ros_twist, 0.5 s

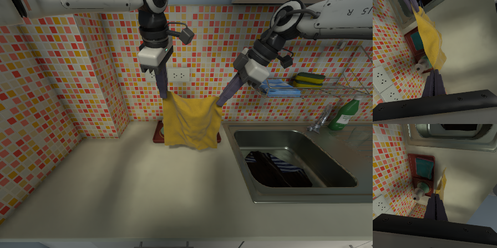R 601 -122 289, 26 42 -87, -97 9 -24, 2. L 610 80 315, 32 2 -95, -92 24 -31, 2. Base. Head 0 34. Camera 158 0 494, 82 0 -57, 0 -100 0

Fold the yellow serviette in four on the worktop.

right_twist: {linear: {x: 0.010, y: -0.008, z: 0.030}, angular: {x: -0.23, y: -0.08, z: 0.00}}
right_gripper: {position: 0.003}
left_twist: {linear: {x: -0.006, y: 0.018, z: -0.014}, angular: {x: -0.42, y: 0.08, z: 0.38}}
left_gripper: {position: 0.002}
cmd_vel: {linear: {x: 0.000, y: 0.000}, angular: {z: 0.000}}
head: {pan: 0.00, tilt: 0.00}
